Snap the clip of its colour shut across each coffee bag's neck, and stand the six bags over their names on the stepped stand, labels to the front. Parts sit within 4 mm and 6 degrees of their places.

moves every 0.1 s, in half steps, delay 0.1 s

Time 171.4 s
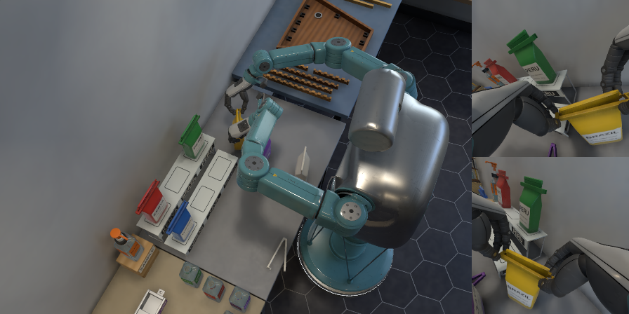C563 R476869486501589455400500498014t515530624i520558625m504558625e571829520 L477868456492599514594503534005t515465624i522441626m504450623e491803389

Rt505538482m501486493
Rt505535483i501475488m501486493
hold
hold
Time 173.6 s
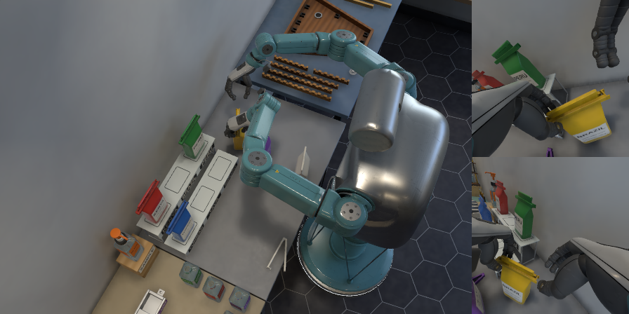C563 R481855498501589455400500498028t515525624i521568625m505568625e577823525 L477868465497600508598501518025t515473624i521433625m504433625e495804396

R520500540 L498502540490524497500e518522524
R513500528 L499502532494518497500e516518520
R507500513 L498502522496512500500e511514511
L501500514498508500500e507512509
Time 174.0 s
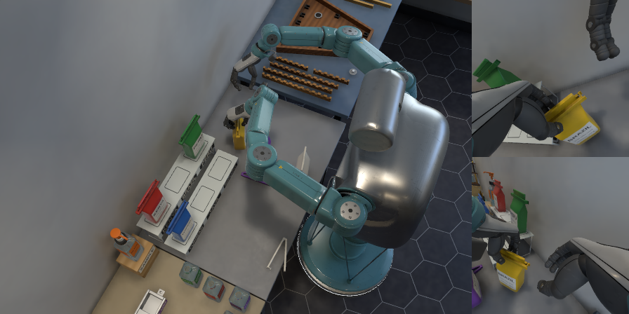C563 R485855506501589455400500498028t515525624i521568625m505568625e580822527 L477869473500600501600500503025t515473624i521433625m504433625e499808400

L500502504498504500500
hold
L500500500
hold
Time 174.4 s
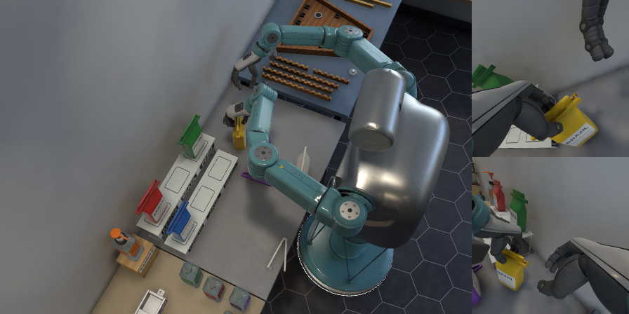C563 R485855506501589455400500498028t515525624i521568625m505568625e580822527 L477869474500600500600500500025t515473624i521433625m504433625e499809401

hold
Lt500494500i500505500m500504500
hold
Lt500494500i500505500m500504500
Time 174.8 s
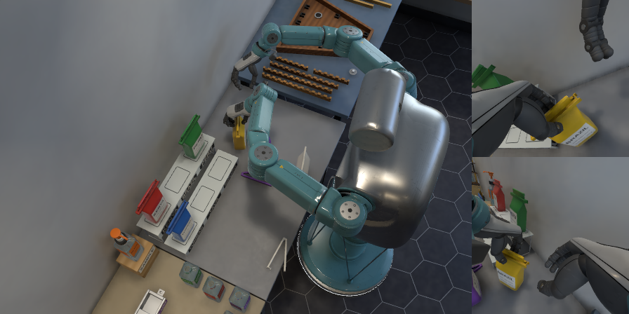C563 R485855506501589455400500498028t515525624i521568625m505568625e580822527 L477869474500600500600500500021t515471624i521435625m504435625e499809401

Lt500495500i500505500m500504500
Lt500496500i500505500m500504500
Lt500501500i500500499m500505500
Lt500495498i500504498m500500499
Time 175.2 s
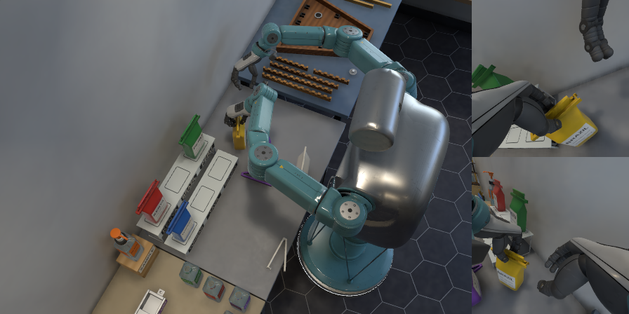C563 R485855506501589455400500498028t515525624i521568625m505568625e580822527 L477869474500600500600500500013t515467625i521439626m504439625e499809401

Lt501488496i499507498m500502499
Lt502480493i499511497m500503498
Li499512496m500505498
L500498500i499513495m500506497
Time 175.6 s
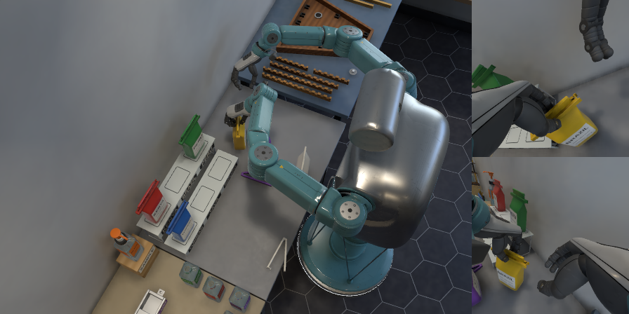C563 R485855506501589455400500498028t515525624i521568625m505568625e580822527 L477869474500600500600500500011t515465624i521440626m504439625e499809401

L500494500e498504498
L500488500e498506498
L500484500m501505498e498506498
L500476500
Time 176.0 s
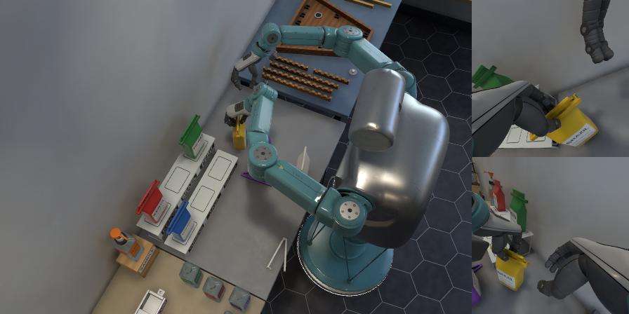C563 R485855506501589455400500498028t515525624i521568625m505568625e580822527 L477867474500600500600500500011t515465624i520440625m504439625e499810400

L500466500
L500448500
L500434500
L500418500
